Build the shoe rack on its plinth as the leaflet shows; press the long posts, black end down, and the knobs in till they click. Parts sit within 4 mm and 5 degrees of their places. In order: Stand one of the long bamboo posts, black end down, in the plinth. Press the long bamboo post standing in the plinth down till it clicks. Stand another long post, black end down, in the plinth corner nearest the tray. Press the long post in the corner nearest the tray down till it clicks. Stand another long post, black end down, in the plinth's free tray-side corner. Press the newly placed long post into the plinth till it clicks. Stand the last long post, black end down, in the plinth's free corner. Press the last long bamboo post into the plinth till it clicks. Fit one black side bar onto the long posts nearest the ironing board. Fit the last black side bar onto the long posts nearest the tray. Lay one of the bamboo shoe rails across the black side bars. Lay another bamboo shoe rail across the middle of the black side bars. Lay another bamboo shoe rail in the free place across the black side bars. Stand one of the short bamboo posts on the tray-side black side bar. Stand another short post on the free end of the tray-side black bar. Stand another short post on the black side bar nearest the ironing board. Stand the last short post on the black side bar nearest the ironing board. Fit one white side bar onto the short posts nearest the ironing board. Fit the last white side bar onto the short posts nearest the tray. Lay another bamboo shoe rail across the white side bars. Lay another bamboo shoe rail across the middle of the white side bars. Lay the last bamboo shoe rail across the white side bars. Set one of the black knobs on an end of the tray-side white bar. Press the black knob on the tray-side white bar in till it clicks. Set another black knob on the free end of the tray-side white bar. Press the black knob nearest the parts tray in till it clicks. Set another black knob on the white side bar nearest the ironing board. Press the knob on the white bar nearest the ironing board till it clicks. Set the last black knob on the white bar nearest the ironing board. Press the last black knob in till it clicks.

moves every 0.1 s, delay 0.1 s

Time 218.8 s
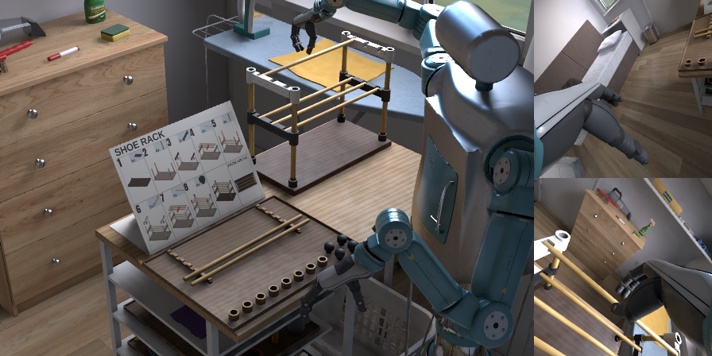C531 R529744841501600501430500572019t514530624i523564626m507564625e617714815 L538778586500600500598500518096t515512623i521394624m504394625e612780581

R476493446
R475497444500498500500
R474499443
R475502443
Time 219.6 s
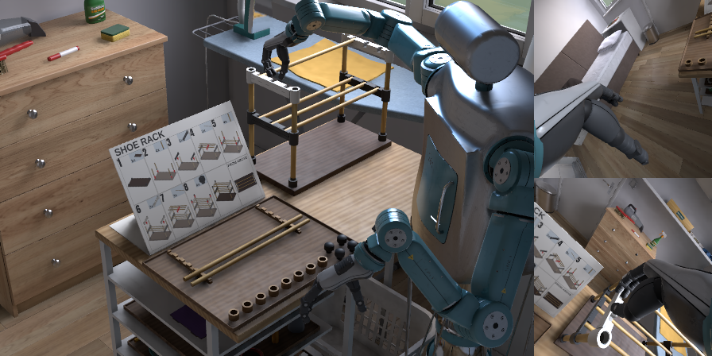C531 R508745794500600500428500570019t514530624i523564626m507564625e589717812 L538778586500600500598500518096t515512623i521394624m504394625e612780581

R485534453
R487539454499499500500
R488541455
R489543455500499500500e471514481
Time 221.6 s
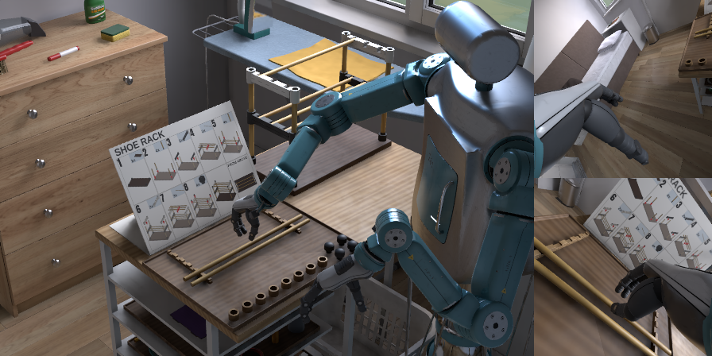C531 R490822715501600500430500572019t514530624i523564626m507564625e546754756 L538778586500600500598500518096t515512623i521394624m504394625e612780581

hold
R500500501500501500500
hold
R500500500
hold
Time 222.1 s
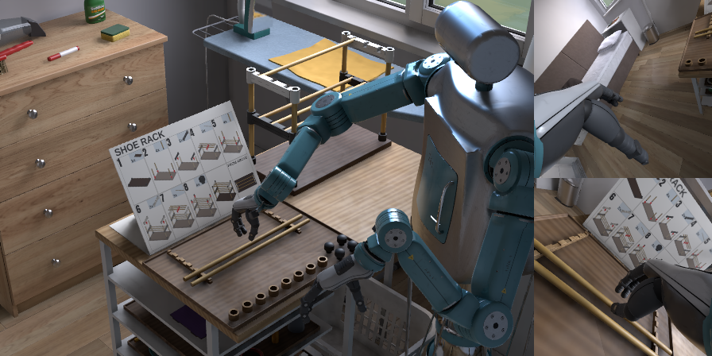C531 R490822715500600500431500572019t514530624i523564626m507564625e546754756 L538778586500600500598500518096t515512623i521394624m504394625e612780581

R500501500
R499503501
R498507501500500501500
R498511501
R499514501
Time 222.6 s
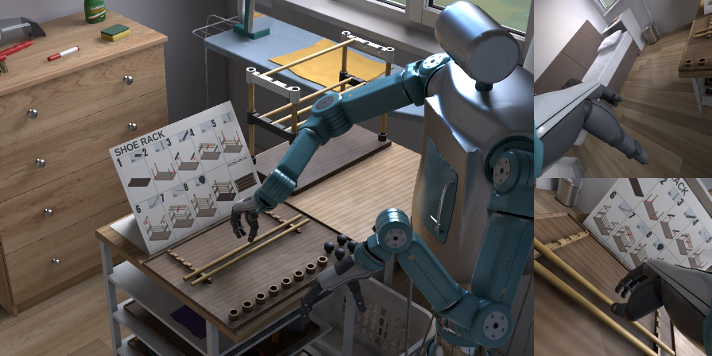C531 R490824715500600500431500572019t514530624i523564626m507564625e546755755 L538778586500600500598500518096t515512623i521394624m504394625e612780581

R499514501
R500512500t501502501i500497500m500497500
R501508500t501504501i500494500m500495500
R501505499t500504500m500495500
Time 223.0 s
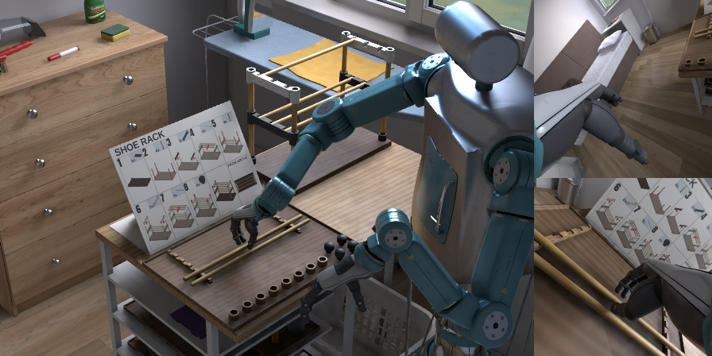C531 R489830715500600500431500572017t515530624i523563626m507563625e547757753 L538778586500600500598500518096t515512623i521394624m504394625e612780581

Rt500506500i500494500m500495500
Rt500500499i500494500m500495500
R500500500t500499500m500495500
Rt501506499i500497499m500499499
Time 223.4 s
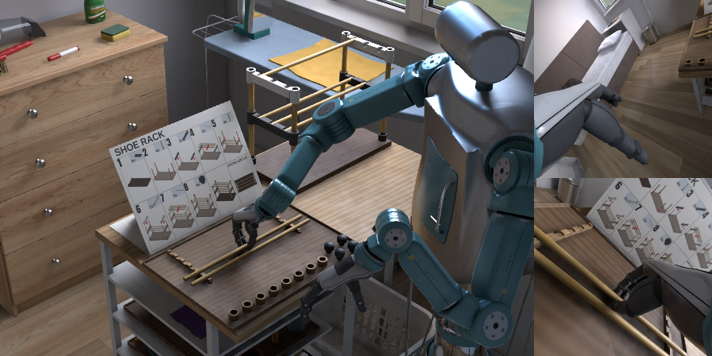C531 R490830715500600500431499572009t515532625i524557626m507557626e548758753 L538778586500600500598500518096t515512623i521394624m504394625e612780581

Rt501514496i499497498m500498498
Rt502520494i499495497m499496497
Ri498492497m499494497
Ri498491497m499493497
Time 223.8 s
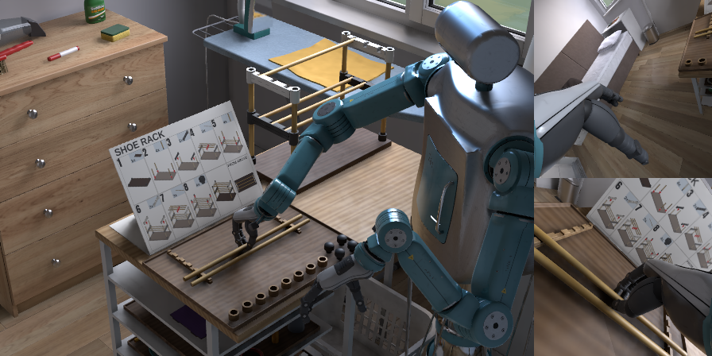C531 R490830715500600500431500572007t515535624i524557626m506557625e548758753 L538778586500600500598500518096t515512623i521394624m504394625e612780581

Rt502516495
hold
R500498500
R500492500
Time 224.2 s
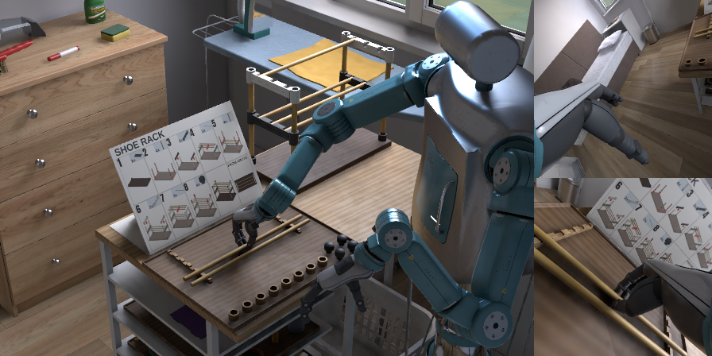C531 R490830715500600500431500572007t515535624i524557626m506557625e548758753 L538778586500600500598500518096t515512623i521394624m504394625e612780581

R500484501
R499474504500499500500
R498463508499497500500e494481519
R496453513500496499500e494475525
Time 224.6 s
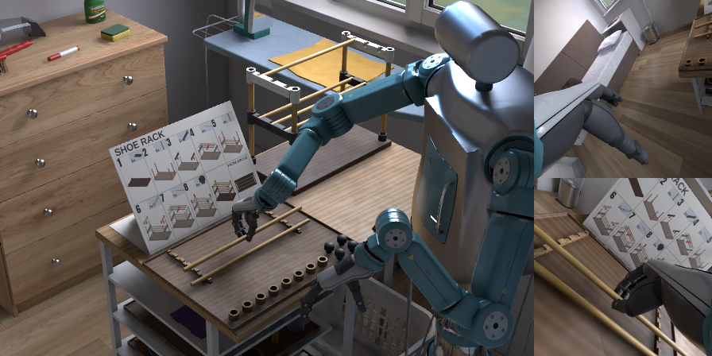C531 R489822716499600500430499572007t515535624i524557626m506557625e547756756 L538778586500600500598500518096t515512623i521394624m504394625e612780581

R495447517500495499500e496473527
R493444520500493500500e499472529
R493442522500493500500e502471528
R493442523500493499500e504471526
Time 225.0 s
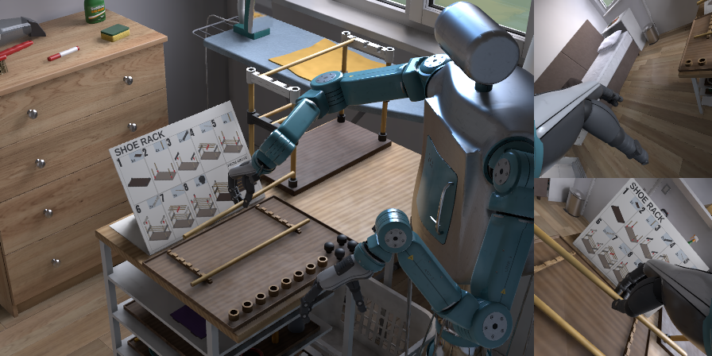C531 R487798724499600500424499565007t515535624i524557626m506557625e546744768 L538778586500600500598500518096t515512623i521394624m504394625e612781581

R493442523500493499500e505471524
R494443523500492500500e506473522
R494443524500492500500e507474520
R494443525500493500500e508475518
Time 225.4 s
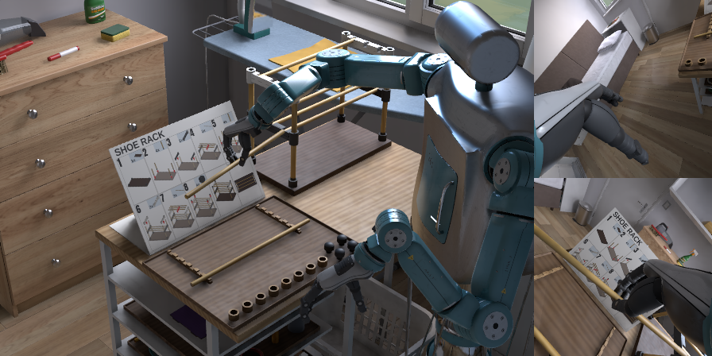C531 R484773734499600500417500556007t515535624i524557626m506557625e548732779 L538778586500600500598500518096t515512623i521394624m504394625e612780581

R496445526500494500500e508476515
R499452527500495499500
R503460528500496499500
R508469532500497500500
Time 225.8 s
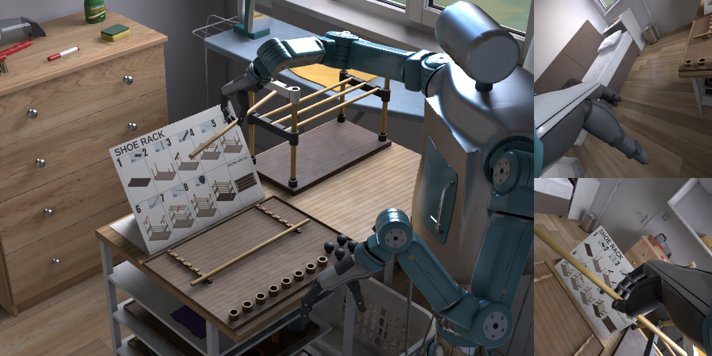C531 R483751745500600499412500548007t515535624i524557626m506557625e552722786 L538778586500600500598500518096t515512623i521394624m504394625e612780581

R514477536
R521484543501501500500
R527489548500503500500
R531494551500504500500
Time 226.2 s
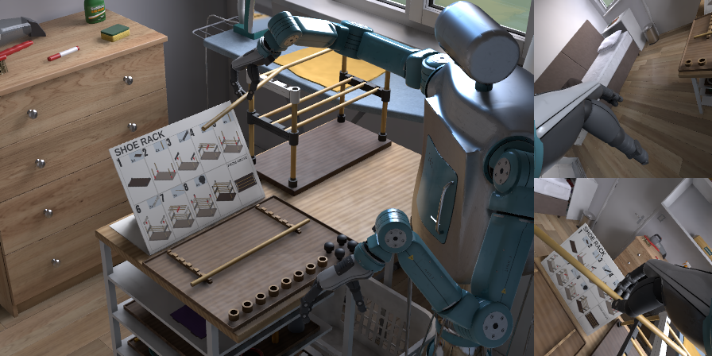C531 R491741762500600500412500548007t515535624i524557626m506557625e561718796 L538778586500600500598500518096t515512623i521394624m504394625e612780581

R533496551500505500500t501515495
R534497551500506499500
R535498552500506499500
R535498552500506500500
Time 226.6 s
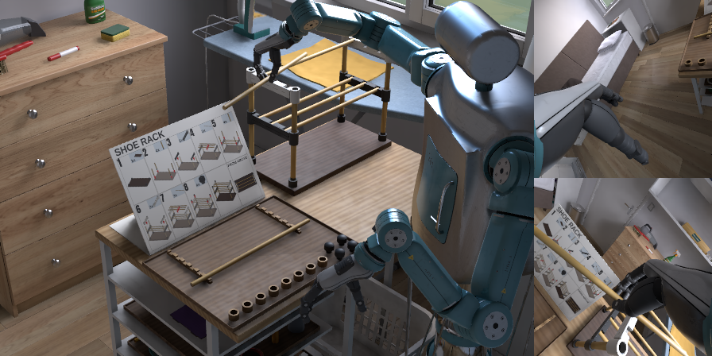C531 R505740785500600500416500554006t515535624i524557626m506557625e581718809 L538778586500600500598500518096t515512623i521394624m504394625e612780581

R535498552500506500500
R535498552500506499500e547499509
R535498552500506499500
R534499552500506500500
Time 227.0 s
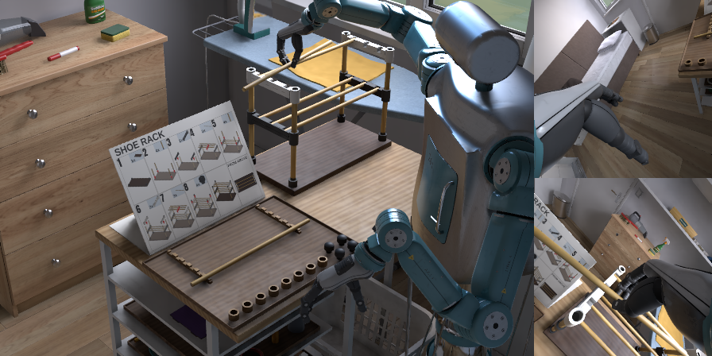C531 R521739807499600499421500562006t515535624i524557626m506557625e603716815 L538778586500600500598500518096t515512623i521394624m504394625e612780581

R534500552501506500500
R534501550501506499500
R532503546500506499500
R526508539500505500500e525504496
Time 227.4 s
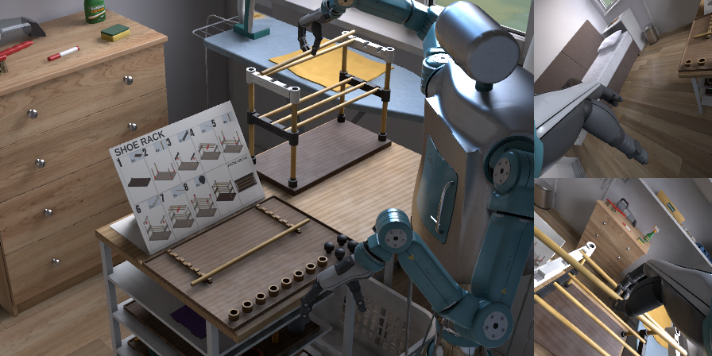C531 R536739830500600500427500568006t515535624i524557626m506557625e621716814 L538778586500600500598500518096t515512623i521394624m504394625e612780581

R520512531500504500500e518507497
R513513520e514503497
R507513510501501500500e508501498
R503509504501501500500
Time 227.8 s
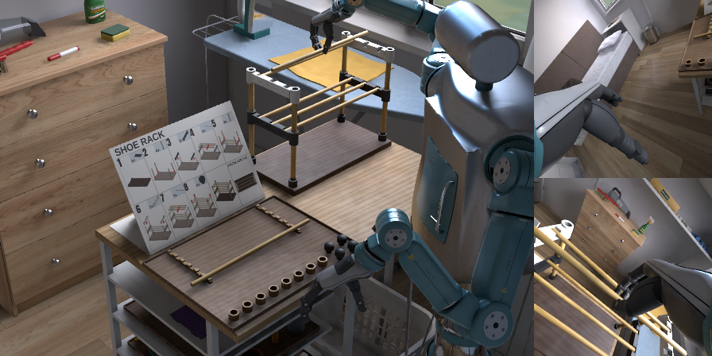C531 R544744841500600499430501572006t515535624i524557626m506557625e630717813 L538778586500600500598500518096t515512623i521394624m504394625e612780581

hold
R500501500
hold
hold
Ri498490496
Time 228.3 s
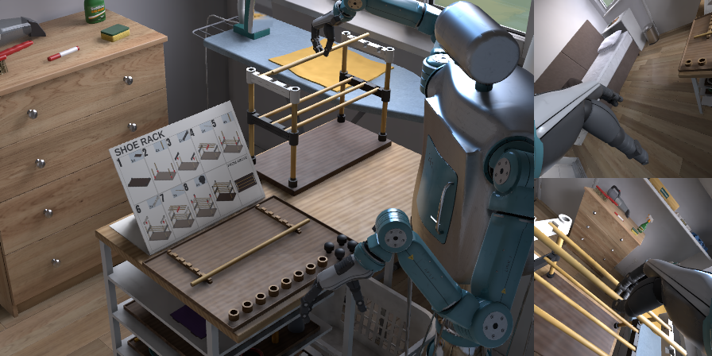C531 R544746842500600500431500572006t515535624i524557626m506557625e631718812 L538778586500600500598500518096t515512623i521394624m504394625e612780581

R500500500
hold
R500501500
R499503500498501502500
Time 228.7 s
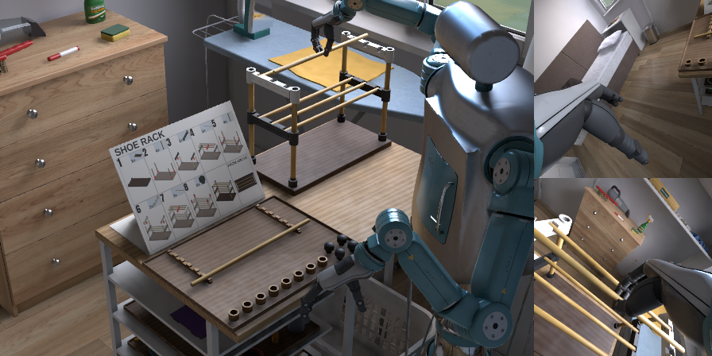C531 R544746842500600500431500572006t514535624i524556626m506557625e631718812 L538778586500600500598500518096t515512623i521394624m504394625e612780581

R498506500497502503500
R498509500497501503500
R499510500
R501507501
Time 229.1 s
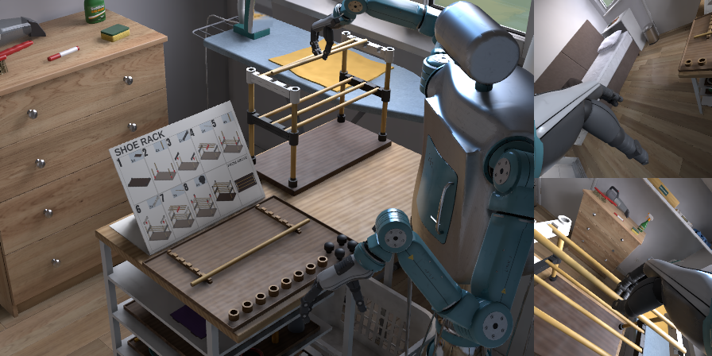C531 R543749842496600496432500573006t514535624i524556626m506557625e632719812 L538778586500600500598500518096t515512623i521394624m504394625e612780581

R501504501
R501502501
hold
hold
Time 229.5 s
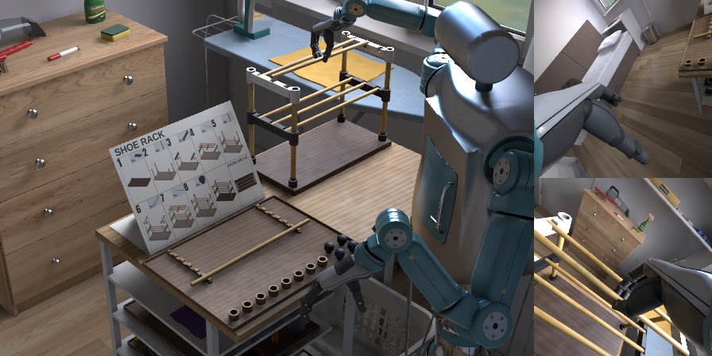C531 R544751842496600496432500573006t514535624i524556626m506557625e632719812 L538778586500600500598500518096t515512623i521394624m504394625e612780581

hold
R501501501499501501500
R503503503
R502506502500501500500
R500507500501500499500
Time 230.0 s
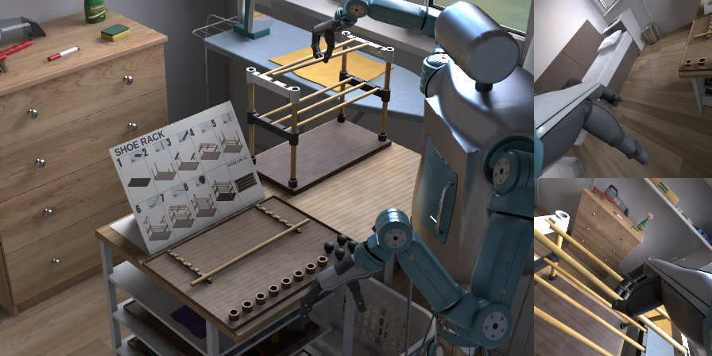C531 R544752843495600496433500574006t514535624i524556626m506557625e633719812 L538778586500600500598500518096t515512623i521394624m504394625e612780581

R499506499502500498500
R499505499502500498500
R499504499
hold
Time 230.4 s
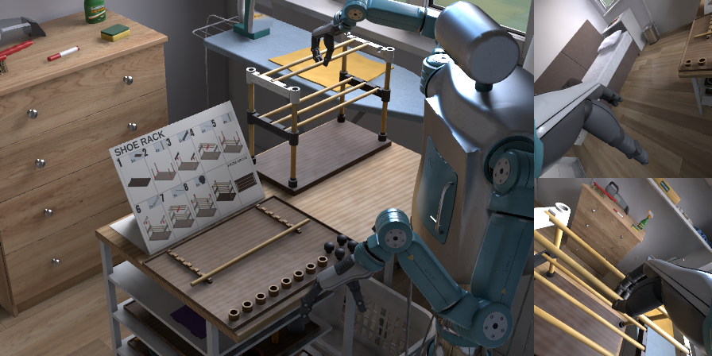C531 R544754842498600498433500574006t514535624i524556626m506557625e633719812 L538778586500600500598500518096t515512623i521394624m504394625e612780581

hold
Rt502512496i499493497m500494497
R500499500t501504499i500498499m500498499
Rt500499500i500501500m500501500
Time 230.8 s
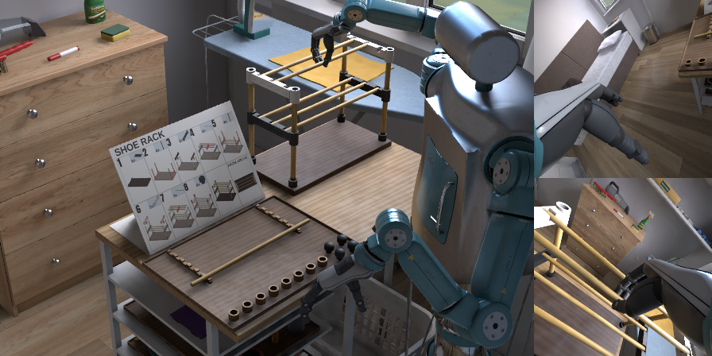C531 R544754842498600498433500574007t514535625i524556625m506557625e633719812 L538778586500600500598500518096t515512623i521394624m504394625e612780581

R500499500t500499500i500501500m500502500
Rt500499500i499502500m500502500
Rt500498500i500502500m500502500
Rt500495500i500506500m500505500
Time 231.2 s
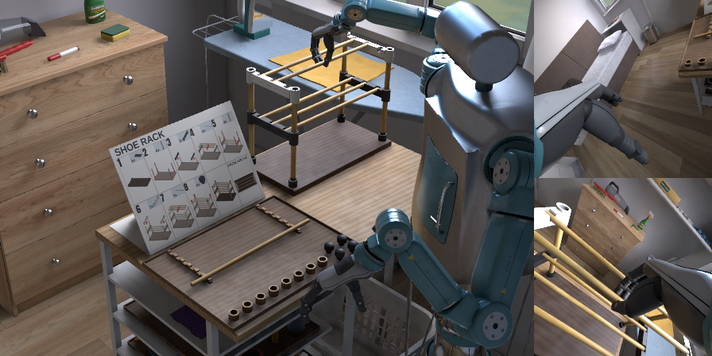C531 R544754842498600498433500574011t514533625i523559626m506560625e633719812 L538778586500600500598500518096t515512623i521394624m504394625e612780581

Rt500499500i500502500m500501500
R499494499t501498500i500504500m500503500
R498487498
R494482492i500502500
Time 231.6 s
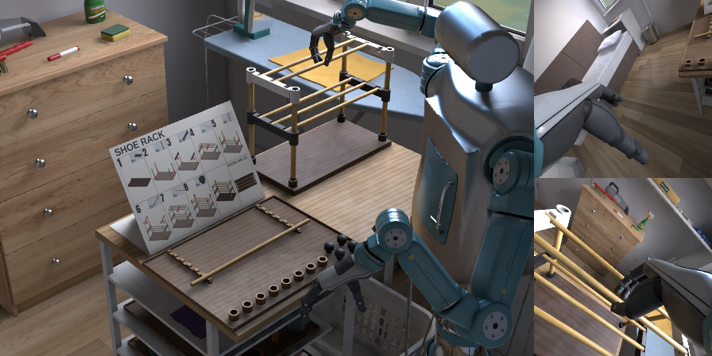C531 R544752842498600498433500574018t515530625i524563626m506563625e633719812 L538778586500600500598500518096t515512623i521394624m504394625e612780581

R490480484
R482481472500499499500
R475484463
R470488455500498500500e466500505
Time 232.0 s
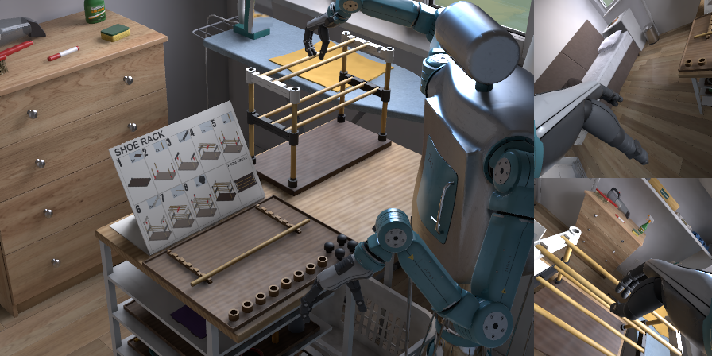C531 R538744833498600498432500573020t515529625i524564626m506564625e627717813 L538778586500600500598500518096t515512623i521394624m504394625e612780581

R468492451500498500500
R466495448500498500500
R466498447
R468501448500498500500
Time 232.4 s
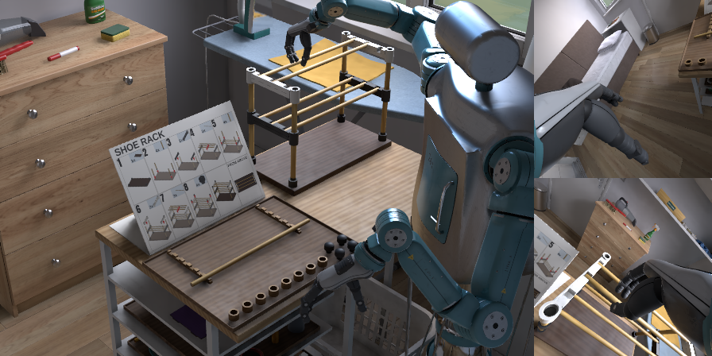C531 R524741812498600498430500572020t515529625i524564626m506564625e611716815 L538778586500600500598500518096t515512623i521394624m504394625e612780581

R470505450
R474511452500498500500
R478520453
R482529454500498500500
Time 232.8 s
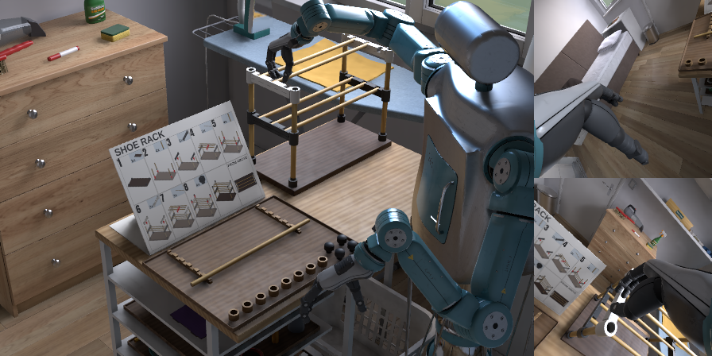C531 R511744790499600499429500570020t515529625i524564626m506564625e591717812 L538778586500600500598500518096t515512623i521394624m504394625e612780581

R485535455
R488539455500499500500
R489541455500499500500e469512483
R489542455e468513480
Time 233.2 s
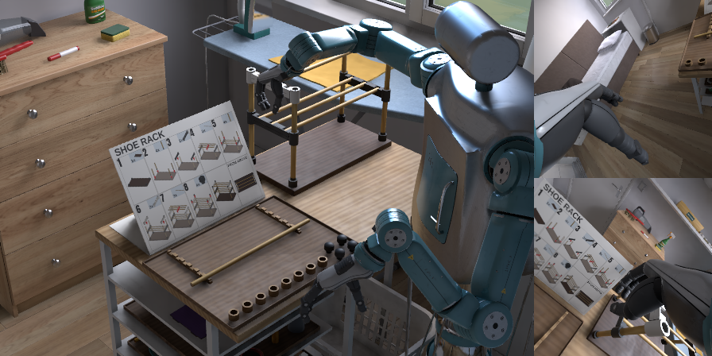C531 R505760770499600499427500569020t515529625i524564626m506564625e576721806 L538778586500600500598500518096t515512623i521394624m504394625e612780581

R490542456500499500500e468517476
R490542456e468519472
R491543455
R492542455
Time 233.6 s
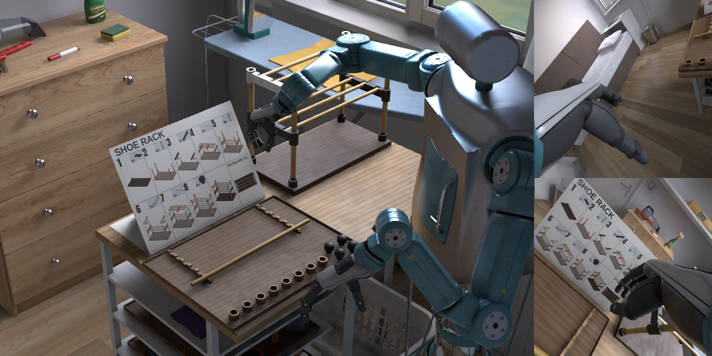C531 R500779751499600499427500568020t515529625i524564626m506564625e562728796 L538778586500600500598500518096t515512623i521394624m504394625e612780581

R492542454500500500500
R493541453500501500500
R494541453500502500500e479523457
R495540454500503500500e483522455
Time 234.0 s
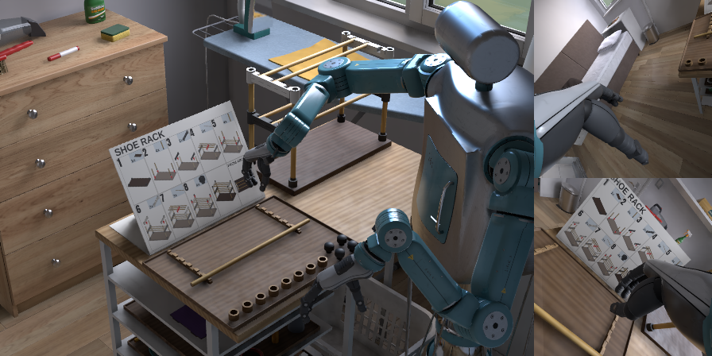C531 R497797730500600500427500569020t515529625i524564626m506564625e551739780 L538778586500600500598500518096t515512623i521394624m504394625e612780581

R496540456500503500500e488523454
R498538463500503501500e494521460
R499534472500502501500
R499527483
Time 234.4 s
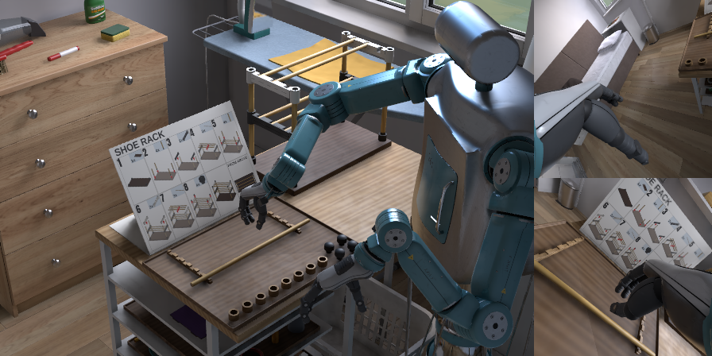C531 R495814713500600500431500572020t515529625i524564626m506564625e545749760 L538778586500600500598500518096t515512623i521394624m504394625e612780581

R500520492499501500500
R500512497
R500505499
R500502499
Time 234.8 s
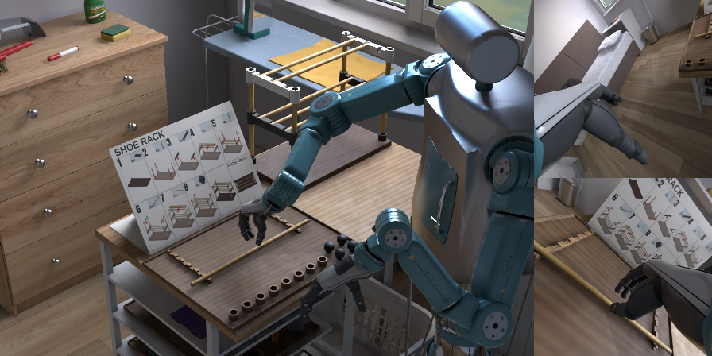C531 R495821709500600499432500573020t515529625i524564626m506564625e545754754 L538778586500600500598500518096t515512623i521394624m504394625e612780581

R500501500
hold
hold
R499503501
R498507502501500500500
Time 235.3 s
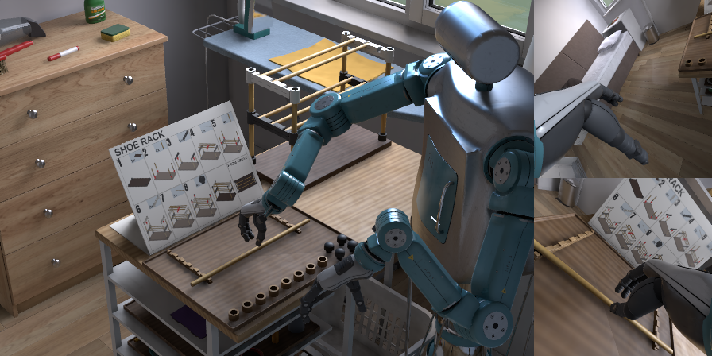C531 R495822709500600499432500573020t515529625i524564626m506564625e545754754 L538778586500600500598500518096t515512623i521394624m504394625e612780581

R498511501
R498514501
R499514501500499500500
R500512501t500504500i500497500m500497500
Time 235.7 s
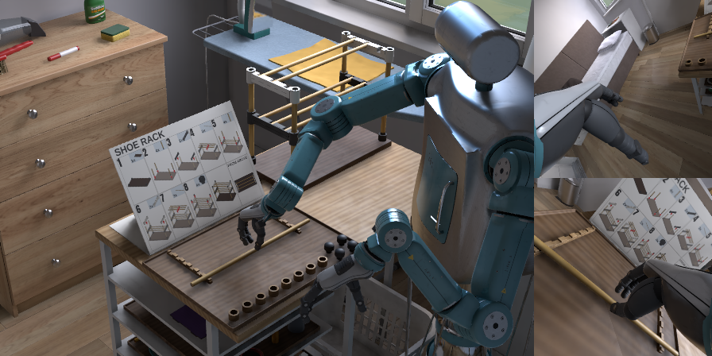C531 R494826710500600500432500573020t515529625i524564626m506564625e546756752 L538778586500600500598500518096t515512623i521394624m504394625e612780581

R501508499t500507500i500494500m500495500
R501504498m500495500
R501502499t500501500i500494500m500495500
Rt500499499i500494500m500495500
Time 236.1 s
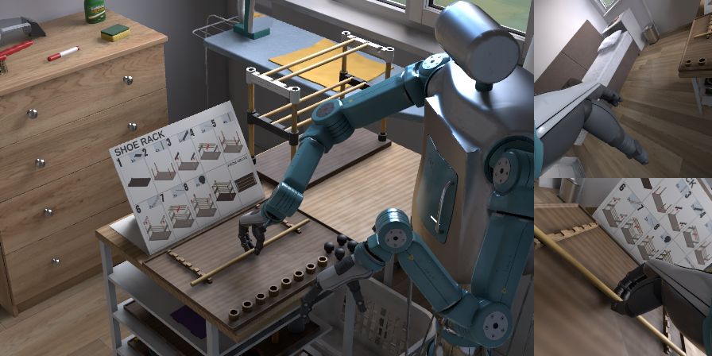C531 R495830710500600500431500572011t515533625i524560626m506560625e547757751 L538778586500600500598500518096t515512623i521394624m504394625e612780581

Rt500503499i500499500m500499500
Rt501511497i499498498m500499498
Rt501517495i499496497m500497497
Rt502518494i499492497m499494497
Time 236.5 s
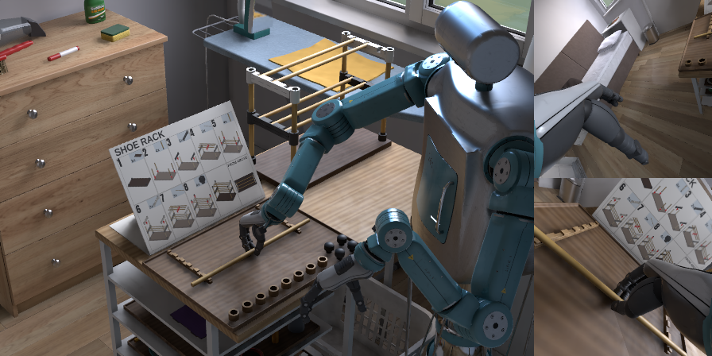C531 R495830710500600500431500572009t515534625i524558626m506558625e547758751 L538778586500600500598500518096t515512623i521394624m504394625e612780581

Rm499493497
Ri498492497
hold
hold
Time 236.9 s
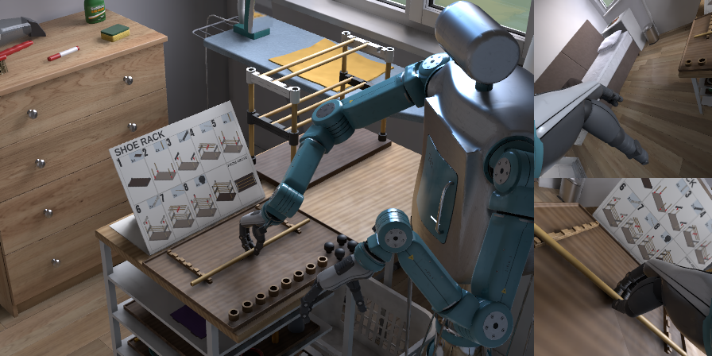C531 R495830710500600500431500572007t515536624i524557625m506558625e547758751 L538778586500600500598500518096t515512623i521394624m504394625e612780581

R500493500
R500484501
R502474504500498500500e495486514
R504467508500497500500e495482522
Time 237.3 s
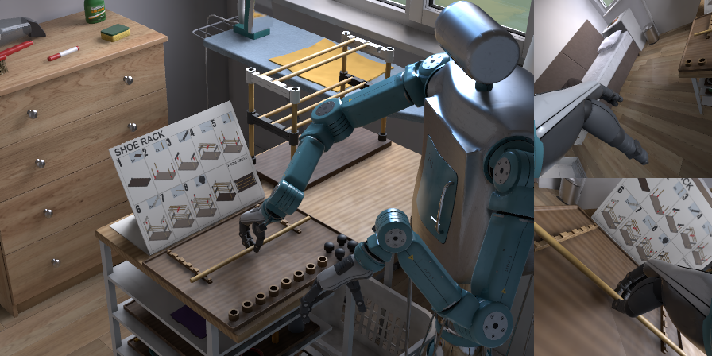C531 R495827710500600500431500572007t515536624i523558625m506558625e547756752 L538778586500600500598500518096t515512623i521394624m504394625e612780581

R507461514500494500500e498480530
R510456519500492500500e501477536
R511454522500491499500
R512455524500491499500
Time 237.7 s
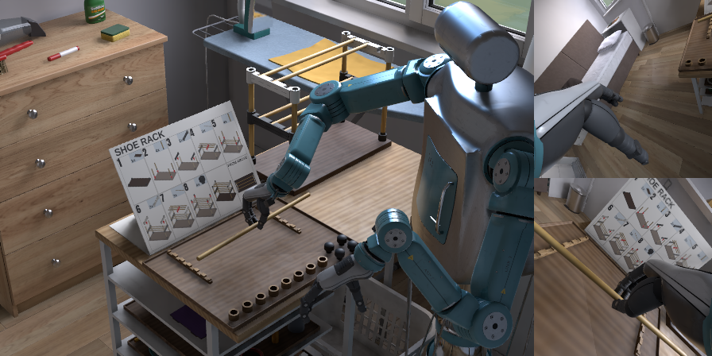C531 R498810715499600500425499566007t515536624i523558625m506558625e546748765 L538778586500600500598500518096t515512623i521394624m504394625e612780581

R512455524500490500500
R512456524500490499500
R511461522500491499500
R510468518500492499500e513479524
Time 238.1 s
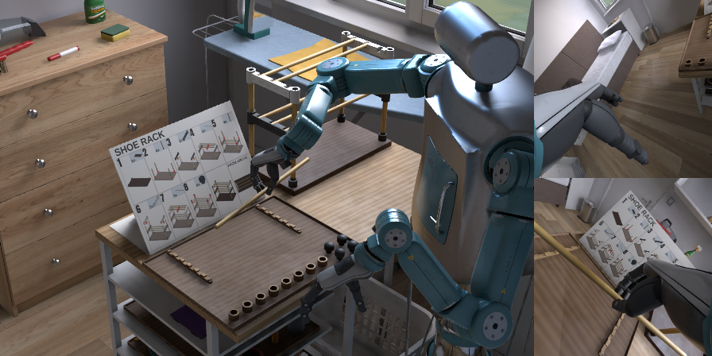C531 R503791726499600500416500555007t515536624i523558625m506558625e550738781 L538778586500600500598500518096t515512623i521394624m504394625e612781581

R507477513501495500500
R504486508501497500500
R501494503
hold
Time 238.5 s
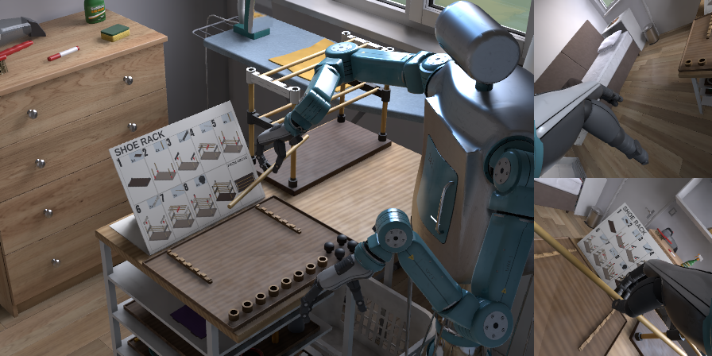C531 R506780732499600500412499547007t515536624i523558625m506558625e555731789 L538778586500600500598500518096t515512623i521394624m504394625e612780581

R500500500
hold
Rt501515495 B500500499
B497497489
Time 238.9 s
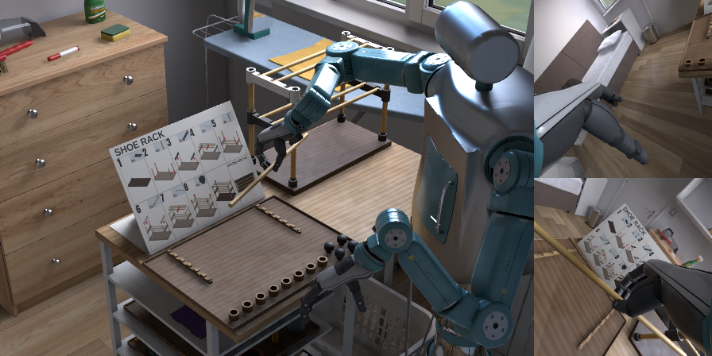C531 R506780732500600500412499547007t515536624i523558625m506558625e555731789 L538778586500600500598500518096t515512623i521394624m504394625e612780581

B491493472
B486490456
R501499503499500500500 B485489451
B487490456
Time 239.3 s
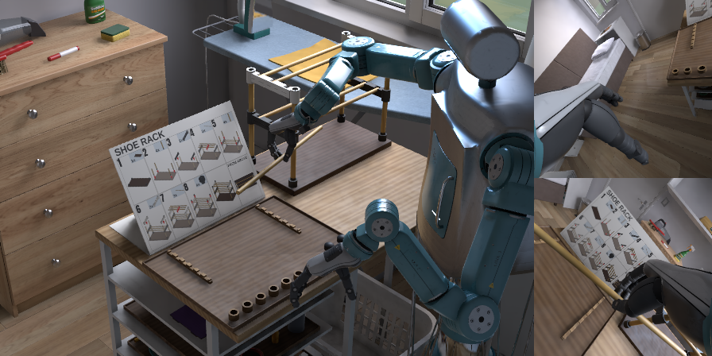C531 R516780748500600500417499556007t515536624i523557625m506558625e567731798 L532778600500600500600500508096t515512623i521394624m504394625e607780586

B491493471
hold
hold
hold
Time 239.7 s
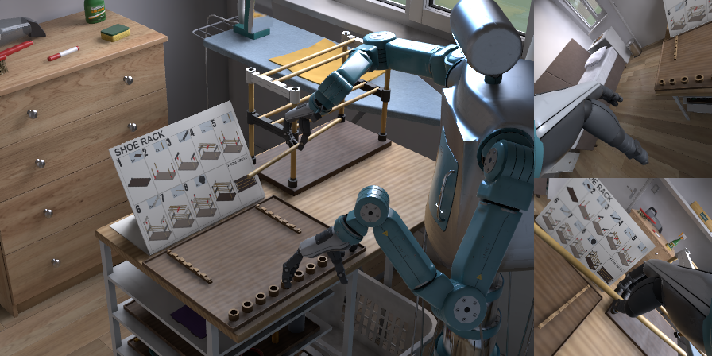C531 R524780760500600500421500561007t515536624i523557625m506558625e582731807 L530778611500600500600500501096t515512623i521394624m504394625e602780593

hold
R501500501
hold
hold
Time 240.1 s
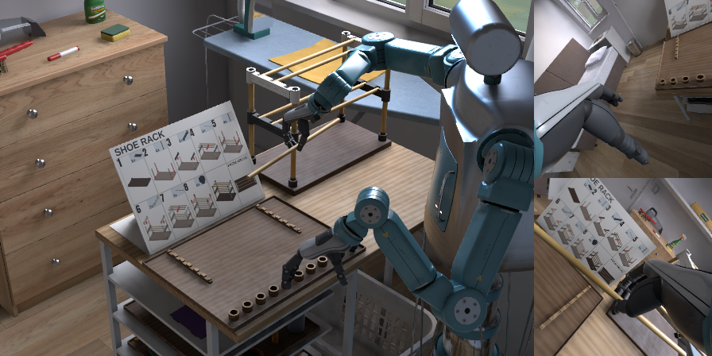C531 R523780759500600500421500561007t515536624i523557625m506558625e581731807 L530778610500600500600500501096t515512623i521394624m504394625e602780593

R502495502500499500500
R505488505
R509479509500498500500
R512472512500496500500
